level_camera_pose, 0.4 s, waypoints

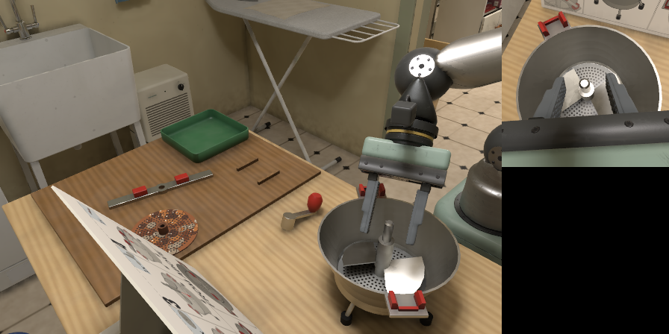R 163 405 412, -29 75 -60, -90 0 44, 50. Camera 1390, -4 57 82, 100 7 0
R541601353471575440410500544050

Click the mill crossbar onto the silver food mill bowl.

R541597355470574440410500545046
